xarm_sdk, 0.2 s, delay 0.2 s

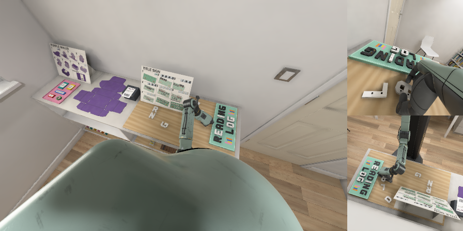R 588 151 23, 25 4 -97, 13 -99 0, 19, tips 22 30 129, 23 83 131, 8 53 81, -13 49 73. Base. Head 41 58. Camera 82 45 843, 40 34 -85, 65 -76 0
arm.set_servo_cartesian([588.0, 151.2, 23.4, -179.9, -14.7, 7.7])
arm.set_gripper_position(140)
arm.move_thumb(22.3, 29.9, 128.9)
arm.move_index(22.6, 83.0, 130.8)
arm.move_middle(8.1, 53.0, 81.1)
arm.move_ring(-13.4, 48.9, 72.5)
base.move(0.0, 0.0, 0.0)
head.move(40.6, 58.3)

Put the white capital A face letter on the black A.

arm.set_servo_cartesian([589.6, 140.3, 66.3, -179.8, -14.8, 17.3])
arm.set_gripper_position(31)
arm.move_thumb(22.7, 38.7, 126.3)
arm.move_index(24.6, 74.0, 126.9)
arm.move_middle(8.1, 53.0, 76.9)
arm.move_ring(-13.4, 50.5, 68.5)
base.move(-0.1, 0.0, 0.0)
